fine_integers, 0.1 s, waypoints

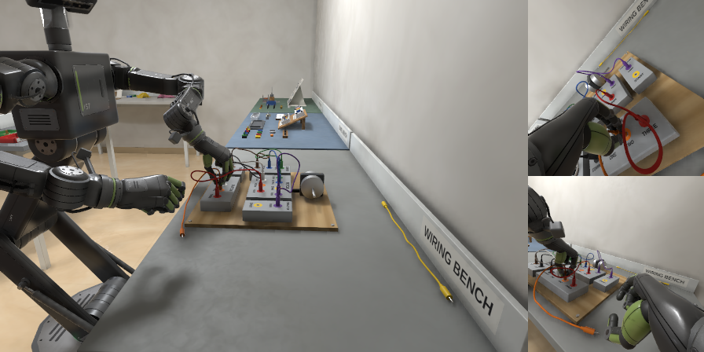R 436 -336 96, 22 59 -77, 88 22 42, 15, tips 18 26 106, 17 68 108, 6 44 74, -10 40 66, -22 39 59. L 500 -83 66, 2 12 -99, -100 1 -2, 1, tips 15 -38 124, 23 -53 125, 6 -56 125, -10 -43 55, -22 -42 50. Base. Camera 695 -1005 407, -6 94 -33, 100 6 0
43610,-33555,9572,-15837,-23274,-9781,1471,1755,2598,10611,1736,6781,10766,645,4356,7378,-984,4021,6563,-2156,3894,5928,49997,-8294,6590,-21372,21587,1103,115,1487,-3803,12417,2325,-5266,12486,605,-5569,12547,-983,-4338,5544,-2191,-4212,5045,0,0,0

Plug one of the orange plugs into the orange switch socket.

43753,-33516,9589,-15839,-23222,-9670,1481,1729,2575,10637,1724,6778,10786,646,4352,7310,-992,4021,6555,-2121,3921,5944,49912,-7926,5257,-21365,21534,1151,0,1722,-5632,11732,2100,-4350,12098,527,-4576,12167,-997,-4279,5566,-2157,-4212,5045,5,7,1
